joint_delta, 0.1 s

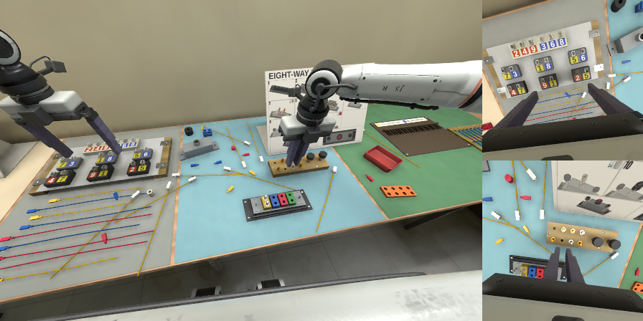R joints 101 44 -106 102 -83 81 51, 464 -208 82, 0 0 -100, 8 -100 0, 15. L joints 120 54 -124 82 108 -84 22, 510 390 147, 0 0 -100, 0 -100 0, 128. Torso joints 282. Base. Head -6 50. Camera 147 -8 485, 64 -6 -76, -10 -100 0

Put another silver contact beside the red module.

R470505489460476476460500 E500500
